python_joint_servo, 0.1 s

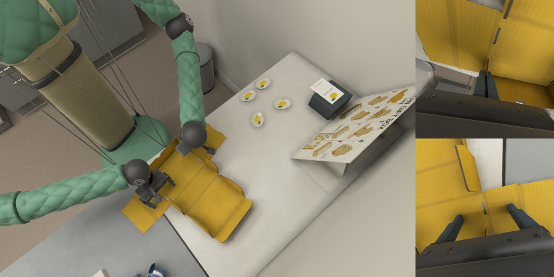R joints 24 38 -62 103 28 -76 62, 617 -164 16, 21 -2 -98, -7 -100 0, 101. L joints 25 20 -51 92 48 -108 48, 580 45 49, -38 2 -92, -6 -100 0, 2. Torso joints 946. Base. Camera 961 -180 967, -32 30 -90, 81 58 -10
right.servo_j([0.423, 0.664, -1.078, 1.800, 0.489, -1.331, 1.076])
right.gripper.move(0.101)
left.servo_j([0.429, 0.351, -0.895, 1.603, 0.836, -1.884, 0.829])
left.gripper.move(0.002)
torso.move(0.946)
base.move(0.000, 0.000, 0.000)

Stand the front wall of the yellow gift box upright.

right.servo_j([0.408, 0.670, -1.089, 1.806, 0.427, -1.291, 1.086])
left.servo_j([0.478, 0.355, -0.954, 1.531, 0.941, -1.879, 0.839])
left.gripper.move(0.000)
torso.move(0.944)
